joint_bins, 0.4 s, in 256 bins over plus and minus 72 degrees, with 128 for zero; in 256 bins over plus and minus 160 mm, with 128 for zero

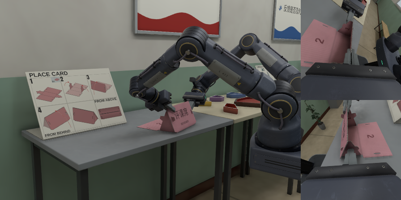R joints 4 52 1 81 40 61 60, 538 -44 58, -8 82 -56, 100 7 -3, 0. L joints 19 48 13 76 25 77 90, 519 133 98, -19 -83 -52, -90 -6 43, 1. Torso joints 427. Camera -172 1211 365, 59 -79 -17, -80 -60 0

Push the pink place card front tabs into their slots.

131 126 127 128 127 130 125 93 128 128 128 128 128 128 128 0 128
